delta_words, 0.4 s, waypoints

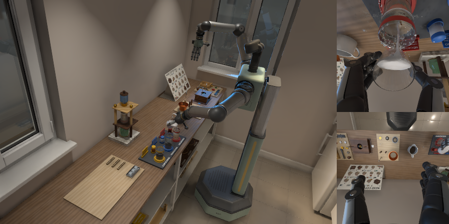R 301 637 2013, 0 100 0, -36 0 -93, 126, tips 0 -75 145, 23 74 147, 0 74 147, -23 74 147. L 126 1055 1581, -47 74 49, -72 0 -69, 65, tips 0 43 145, 23 -32 146, 0 -40 147, -23 -32 146. Base. Camera 1198, 5 52 85, 100 -9 0

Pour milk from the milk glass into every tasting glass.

R away 1 L left 1 up 5 away 1 tipnear 9 tipright 9 close 15t500479496i500511498m500514498r500509498 B500500500
